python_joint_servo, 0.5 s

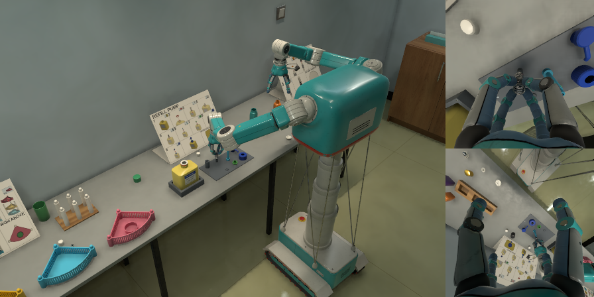R joints 92 8 -48 87 87 -115 6, 349 63 421, 0 0 -100, 0 100 0, 126, tips 0 -73 123, 72 0 123, 0 72 123, -72 0 123. L joints 40 53 -49 79 -114 79 -41, 478 389 76, 0 1 -100, 35 -94 -1, 17, tips 0 14 123, 15 0 123, 0 -16 123, -15 0 123. Torso joints 524. Base. Camera -946 1393 1396, 65 -48 -60, -61 -79 -3
right.servo_j([1.597, 0.136, -0.830, 1.527, 1.517, -2.011, 0.102])
right.gripper.move(0.126)
right.move_thumb(0.000, -0.073, 0.123)
right.move_index(0.072, 0.000, 0.123)
right.move_middle(0.000, 0.072, 0.123)
right.move_ring(-0.072, 0.000, 0.123)
left.servo_j([0.690, 0.923, -0.861, 1.380, -1.998, 1.376, -0.723])
left.gripper.move(0.017)
left.move_thumb(0.000, 0.014, 0.123)
left.move_index(0.015, 0.000, 0.123)
left.move_middle(0.000, -0.016, 0.123)
left.move_ring(-0.015, 0.000, 0.123)
torso.move(0.524)
base.move(0.000, 0.000, 0.000)

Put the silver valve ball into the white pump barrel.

left.servo_j([0.684, 0.909, -0.868, 1.359, -2.008, 1.357, -0.731])
left.gripper.move(0.002)
left.move_thumb(0.000, 0.011, 0.122)
left.move_index(0.011, 0.000, 0.122)
left.move_middle(0.000, -0.011, 0.121)
left.move_ring(-0.010, 0.000, 0.121)
